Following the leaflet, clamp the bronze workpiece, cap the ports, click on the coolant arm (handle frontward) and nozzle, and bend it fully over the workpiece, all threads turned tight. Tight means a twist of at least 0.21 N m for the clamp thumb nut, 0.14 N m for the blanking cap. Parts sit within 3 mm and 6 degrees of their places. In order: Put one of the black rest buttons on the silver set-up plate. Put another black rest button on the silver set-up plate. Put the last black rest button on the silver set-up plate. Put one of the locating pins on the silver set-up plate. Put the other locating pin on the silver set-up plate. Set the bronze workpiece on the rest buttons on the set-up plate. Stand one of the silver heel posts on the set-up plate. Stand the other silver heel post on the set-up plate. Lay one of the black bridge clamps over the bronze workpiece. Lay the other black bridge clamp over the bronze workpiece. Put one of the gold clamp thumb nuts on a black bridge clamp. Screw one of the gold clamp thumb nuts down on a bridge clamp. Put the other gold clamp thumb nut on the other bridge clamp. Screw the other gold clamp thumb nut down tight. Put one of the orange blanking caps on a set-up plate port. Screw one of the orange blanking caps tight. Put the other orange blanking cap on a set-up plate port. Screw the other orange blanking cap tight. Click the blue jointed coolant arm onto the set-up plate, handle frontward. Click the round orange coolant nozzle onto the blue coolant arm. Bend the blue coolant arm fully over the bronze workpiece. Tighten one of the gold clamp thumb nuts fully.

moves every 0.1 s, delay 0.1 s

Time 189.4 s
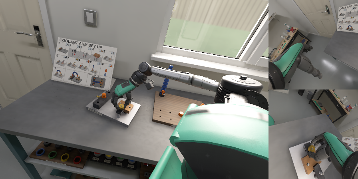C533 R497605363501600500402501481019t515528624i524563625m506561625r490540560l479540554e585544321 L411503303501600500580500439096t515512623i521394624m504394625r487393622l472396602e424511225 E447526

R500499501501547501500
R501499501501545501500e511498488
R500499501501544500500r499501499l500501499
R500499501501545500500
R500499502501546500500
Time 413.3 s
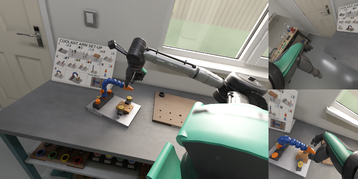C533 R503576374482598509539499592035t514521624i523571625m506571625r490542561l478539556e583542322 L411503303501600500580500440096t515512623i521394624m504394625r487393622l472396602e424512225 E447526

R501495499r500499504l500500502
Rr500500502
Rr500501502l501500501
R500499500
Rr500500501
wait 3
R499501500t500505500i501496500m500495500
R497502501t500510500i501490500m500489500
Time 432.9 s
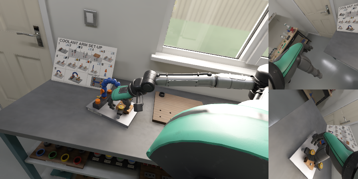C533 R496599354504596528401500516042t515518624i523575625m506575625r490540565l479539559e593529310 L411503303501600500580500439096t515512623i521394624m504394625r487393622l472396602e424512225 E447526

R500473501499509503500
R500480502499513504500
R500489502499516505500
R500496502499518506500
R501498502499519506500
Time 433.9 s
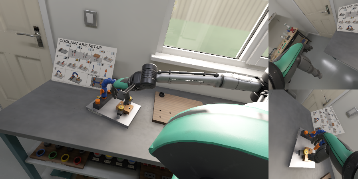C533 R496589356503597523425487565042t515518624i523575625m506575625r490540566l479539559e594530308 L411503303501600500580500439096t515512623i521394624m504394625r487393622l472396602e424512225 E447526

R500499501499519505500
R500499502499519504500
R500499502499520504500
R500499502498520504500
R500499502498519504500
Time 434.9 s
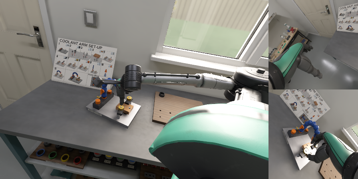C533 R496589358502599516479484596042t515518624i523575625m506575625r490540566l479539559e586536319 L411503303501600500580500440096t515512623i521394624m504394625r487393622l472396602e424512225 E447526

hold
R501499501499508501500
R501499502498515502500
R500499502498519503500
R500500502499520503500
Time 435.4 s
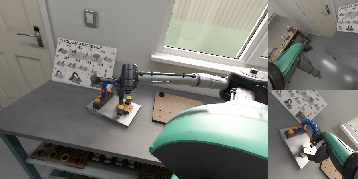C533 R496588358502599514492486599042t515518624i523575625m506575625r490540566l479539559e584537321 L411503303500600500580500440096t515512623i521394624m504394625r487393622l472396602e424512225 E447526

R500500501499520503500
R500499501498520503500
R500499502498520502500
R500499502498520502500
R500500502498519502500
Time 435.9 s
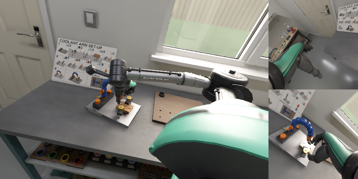C533 R496588359501599511527489595042t515518624i523575625m506575625r490540566l479539559e575542327 L411503303500600500580500440096t515512623i521394624m504394625r487393622l472396602e424512225 E447526

R500499501498518502500
R500499501499515501500
R500499501499512501500
R500500501499509501500
R500500501499508501500e493493504
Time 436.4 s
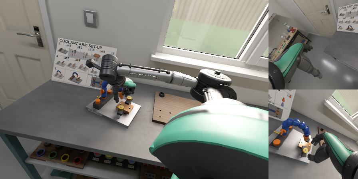C533 R496588360501600508552492585042t515518624i523575625m506575625r490540566l479539559e568546331 L411503303501600500580500440096t515512623i521394624m504394625r487393622l472396602e424512225 E447526

R500500500499509501500e493488504
R500498501499510501500e493485504
R501498501499510500500e493485504
R501499501499510500500e493486503
R500499501499512501500e491485503 Le500500500
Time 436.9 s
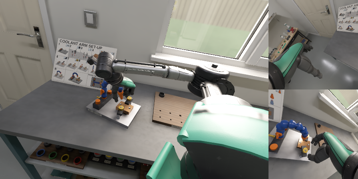C533 R496588360501600507565494575042t515518624i523575625m506575625r490540566l479539559e564541333 L411504303500600500580500439096t515512623i521394624m504394625r487393622l472396602e424512225 E447526

R500499502499515501500e489482503 Le500500499
R500498503499518501500e487482503
R501498502498520501500e486483502 Le500498499
R501499501498520501500e485485502
R501500502498520501500e486489502
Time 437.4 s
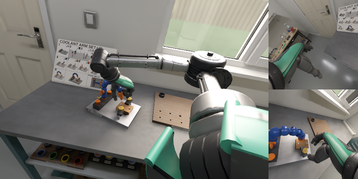C533 R496588361500600504585498553042t515518624i523575625m506575625r490540566l479539559e558533335 L411504303500600500580500440096t515512623i521394624m504394625r487393622l472396602e423511224 E447526

R500500502498519501500e488488501
R500502502498519501500
R500506501498517501500
R500513501498516500500
R500519501498511500500
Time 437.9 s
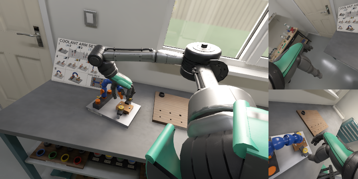C533 R497590362500600501597500523042t515518624i523575625m506575625r490540566l479539559e552528335 L411503303501600500580500440096t515512623i521394624m504394625r487393622l472396602e424511224 E447526

R500522501499506500500
R500517500
R501509500
hold
hold
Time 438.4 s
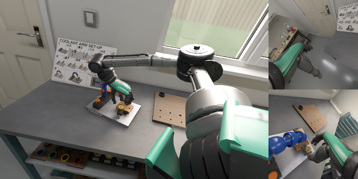C533 R497597362500600499599500515042t515518624i523575625m506575625r490540566l479539559e549530336 L411503303501600500580500440096t515512623i521394624m504394625r487393622l472396602e424511224 E447526

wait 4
R501505500t500504500i500496500m500495500
R502511501
R503515501t500504500
R502514501t500504500i500497500m500495500
R501512500501500500500i500497500m500495500e498501501
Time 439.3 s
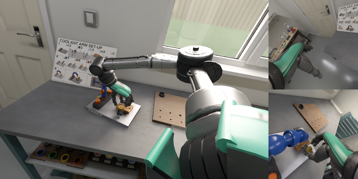C533 R497601362500600499599500515034t515522624i523572625m506571625r490540566l479539559e550531336 L411503303501600500580500440096t515512623i521394624m504394625r487393622l472396602e424511224 E447526

R500509500t500503500i500497500e497499501
R500506500t500503500i500497500m500495500e498499500
R500504500t500504500i501497500m500495500
Ri501497500m500498500
R500501500t500504500i500497500m500501500
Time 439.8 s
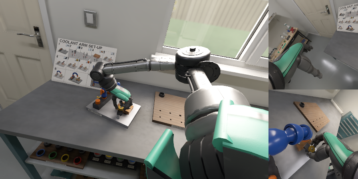C533 R498606362500600500599500515025t515526624i523567625m506564625r490540566l479539559e548532337 L411504303501600500580500440096t515512623i521394624m504394625r487393622l472396602e423511224 E447526

Rt500499500i500497500
Ri500496501
Rt500507499i499498500m500496499
Rt502522494i498492497m500489496r500500497l500501498
Rt502524492i498491496m500488495l501500497
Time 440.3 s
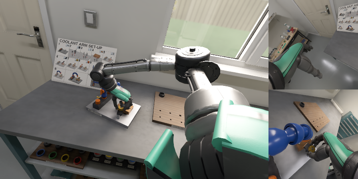C533 R498606363500600500599500515022t515528624i524564626m506564625r490540566l479539559e548532337 L411504303501600500580500440096t515512623i521394624m504394625r487393622l472396602e423511224 E447526

Rt503525491i499489496m499488495r500500497
Rt503526490i499488496m499487494r500500497l501500498
R501499500500497500500t503527490i498487496m499486494r500500497l500500498
R501499500500492500500t503528488i497486495m500485493l500500498
R501499500500486500500t504531487i497486495r500500497l500500498
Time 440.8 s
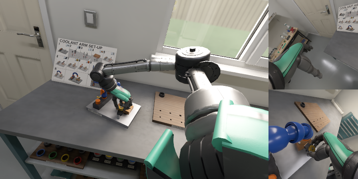C533 R498606362500600500598500518018t515530624i524563625m506563625r490540561l479539555e549532337 L411504303501600500580500440096t515512623i521394624m504394625r487393622l472396602e424511224 E447526

R500499499500480500500t504533486i498485495m500484493l500501498
R500499500500477500500t503535484i498483494m499483492r500501497l500501498e515506497
R500499501500476500500t501535484l500501498
R500499501501476500500t498534484i497483493
R500499501501476500500r499501498l500501499e520510494
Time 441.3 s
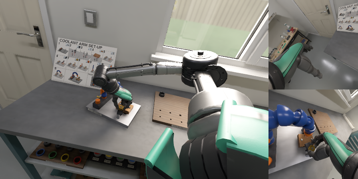C533 R498606362500600499586500551016t521531624i524563625m504561624r491541558l479540552e554534336 L411503303501600500580500440096t515512623i521394624m504394625r487393622l472396602e424511224 E447526

R500499501500478500500
R500499502500482500500t493533484m502486493l500501499
R500499502501487500500
Rt490533484r500502499
R500499500
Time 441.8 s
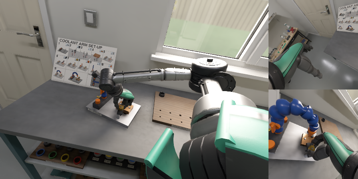C533 R498606362500600500567500575015t524532623i524562624m505560624r490542556l478542551e562537334 L411503303501600500580500439096t515512623i521394624m504394625r487393622l472396602e424511224 E447526

Rt489533484i497485495
hold
Rt495526489i498489496m500489495
R500499500500502500500t496509498i500496499m500496499
R500499500500505500500t500499500i501500500m500500499
R500499500500506500500t500499500i501501500m500501500
R500499500500506500500t500499500i500502500m500502500
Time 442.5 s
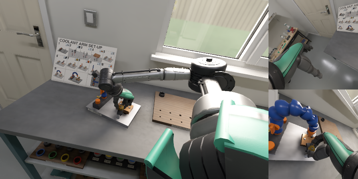C533 R498606362500600500570500571018t524530624i524563625m505562625r490543556l478542551e562537334 L411503303501600500580500440096t515512623i521394624m504394625r487393622l472396602e424511224 E447526

R500499499500507500500t500499500i500503500m500502500
R500500499500508500500t498494500i500506500m500506500r500499501l500499501
R500500499500513500500t494492500i500506500m501508500r500499502
R500500500500520500500t493494500r500498506l501498505
R500500500500528500500t494498500m501503500r500499504l501499504
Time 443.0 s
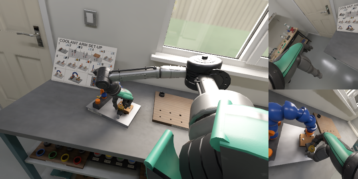C533 R498606362500600501581500558031t521523624i524570625m506570625r490542557l478541552e558536335 L411503303500600500580500440096t515512623i521394624m504394625r487393622l472396602e424511224 E447526

R500500500499533500500t496500500r500498507
R500499500500530500500r500499505l501499503
R500499500500524500500i500500501m500500501
R501500500500514500500r500500502l500499503
R500500500
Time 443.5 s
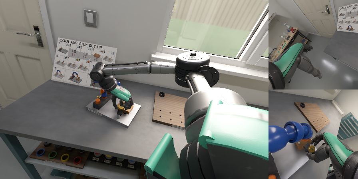C533 R498606362500600500599500514034t516522624i524571625m506571625r490540565l479539558e550536337 L411503303501600500580500440096t515512623i521394624m504394625r487393622l472396602e424511224 E447526

hold
R500499500500500500500l500501501
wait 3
Rt499504501i500494500m500494500
hold
R501500500499500500500t500504500i500493499m500494499
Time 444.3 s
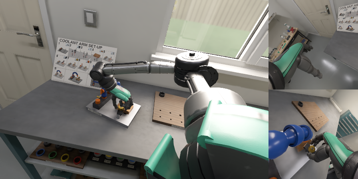C533 R498606362500600500599500512030t515524624i524568626m506569626r490540566l478539559e549536337 L411503303501600500580500440096t515512623i521394624m504394625r487393622l472396602e424511224 E447526

R501500500499499500500t500506500i500493500m500494500
Rt500506500i500494500m500494500
Rt500501500i499500500
Rt501510497i499495498m500496498
R500500500500499500500t503529489i498486494m499488493r500500498l501500498
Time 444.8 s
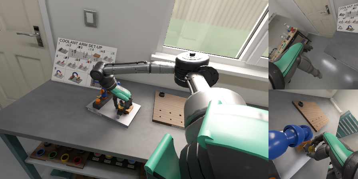C533 R498605362500600500599500513022t515526625i524563626m506563626r490540566l478539559e549536337 L411503303501600500580500439096t515512623i521394624m504394625r487393622l472396602e424511224 E447526

R500500499500495500500t505543479i497478491m499481489r500500497e500496500
R500499499500491500500t504535485i497482493m499485492l501500497
R500499500500486500500t504535485i496482493m499485493r500500497
R500499500500483500500i495481493m499484493r500500497l501500498
R500499500500482500500t503536484m500484492l500500498
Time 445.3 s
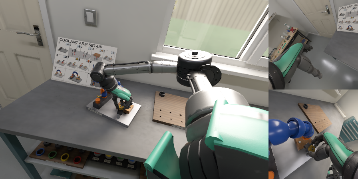C533 R498605362500600499596500527017t516529624i524562625m505561625r490540562l479539556e551534336 L411503303501600500580500439096t515512623i521394624m504394625r487393622l472396602e424511224 E447526

R501499500500482500500i497480492m500483492r500500497l500500498
R500499500500484500500t501538482i497478491m500483491l500500498
R500499500500487500500t500542478i496476489m500482490r500501497l500501498
Rt500544476i495475489m501481490l500501498
R501499500500497500500t499543476i497474488m502481489l500501498
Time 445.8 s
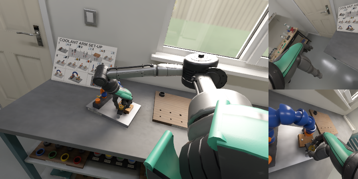C533 R498605362500600500586500552015t519531624i519563625m501559624r490540558l479540553e556535335 L411503303501600500580500439096t515512623i521394624m504394625r487393622l472396602e424511224 E447526

Ri501472487r500501498
R500499500t497544476i497475489l500501499
Ri494480491r499501499l500501499
hold
Rt497545475i493482492r499502499
R499499499
